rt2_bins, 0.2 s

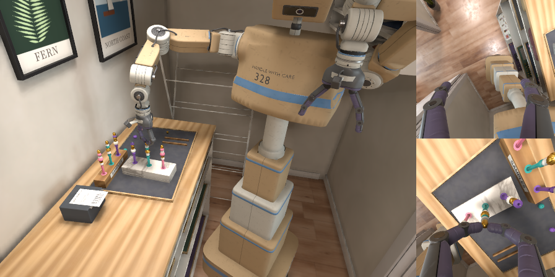R 409 -422 172, 0 0 -100, -18 -98 0, 7, tips 0 -13 130, 0 10 131. L 334 237 485, 0 0 -100, 0 -100 0, 126, tips 0 75 146, 0 -74 147. Base. Camera 1030 307 806, -70 -46 -54, -57 82 4

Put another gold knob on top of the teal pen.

0 128 127 128 128 128 45 255 128 128 127 128 128 128 128 128 128 128 128 128 0 128 128 128 128 128 128 128 128 128
